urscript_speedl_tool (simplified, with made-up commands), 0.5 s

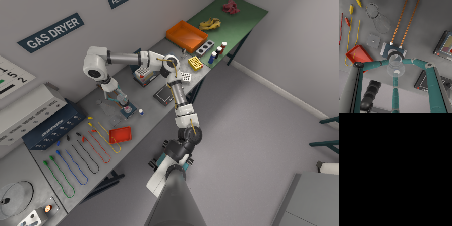R -329 686 367, 0 100 0, 79 0 61, 43, tips 0 -27 198, 25 14 199, -24 14 199. Camera 892, 0 93 36, 100 0 0

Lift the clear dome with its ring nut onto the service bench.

speedl(in_tool([0.045, 0.179, 0.066, 0.00, 0.00, 0.00]), a=5)
rq_move(214)
set_thumb([0.000, 0.000, 0.000])
set_index([-0.002, 0.002, -0.001])
set_middle([0.002, 0.002, -0.001])
